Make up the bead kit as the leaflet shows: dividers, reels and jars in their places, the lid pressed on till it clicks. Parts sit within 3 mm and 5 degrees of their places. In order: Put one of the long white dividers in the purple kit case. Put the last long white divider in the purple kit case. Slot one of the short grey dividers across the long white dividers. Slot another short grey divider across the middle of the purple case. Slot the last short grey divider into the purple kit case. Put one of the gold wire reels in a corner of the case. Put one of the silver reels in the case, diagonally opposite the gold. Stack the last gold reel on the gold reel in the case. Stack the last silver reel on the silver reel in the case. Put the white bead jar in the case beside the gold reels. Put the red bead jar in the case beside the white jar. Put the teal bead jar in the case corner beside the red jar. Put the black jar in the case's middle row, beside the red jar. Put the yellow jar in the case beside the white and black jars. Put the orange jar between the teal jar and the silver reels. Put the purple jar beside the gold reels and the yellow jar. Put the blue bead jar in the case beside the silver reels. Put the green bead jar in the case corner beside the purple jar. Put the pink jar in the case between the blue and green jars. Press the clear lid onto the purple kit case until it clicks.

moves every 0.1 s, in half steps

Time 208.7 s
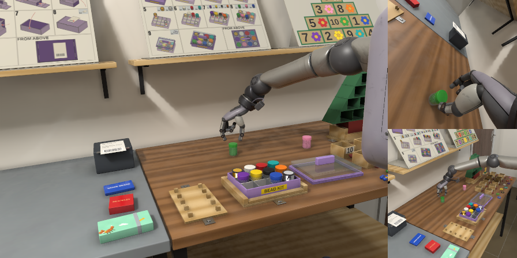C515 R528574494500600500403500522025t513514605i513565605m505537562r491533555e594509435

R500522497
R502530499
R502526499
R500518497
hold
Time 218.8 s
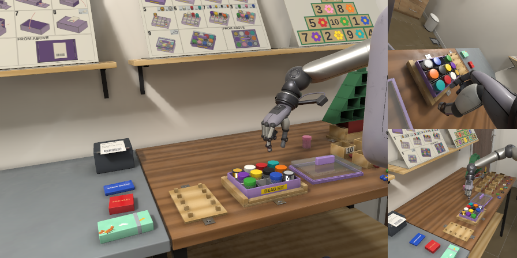C515 R556568451499600499414499448025t513514604i513565605m505537562r491534556e635500431

R582500609502546499500e539508484
R582498609502544499500
R581498610502544499500
R580498609502546499500
R580498609502546499500
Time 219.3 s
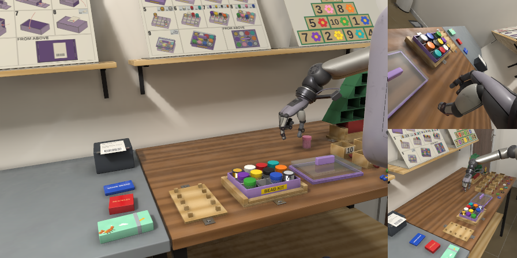C515 R573568474499600499402499479025t513514604i513565605m505537562r491534556e641501429

R576498601502544499500
R569500594502542499500
R556500576502542499500
R546502561502542499500
R542510557502534499500
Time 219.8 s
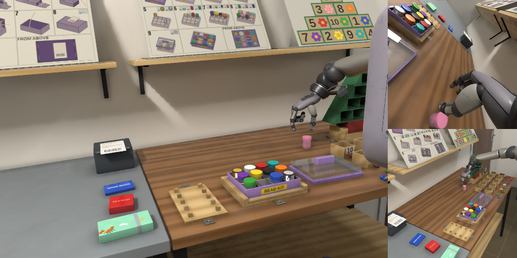C515 R587568493500600500401500511025t513514604i513565605m505537562r491534556e640503429

R540518555502524499500
R531528545502516499500
R518530527502510499500
R508522509
R503510500
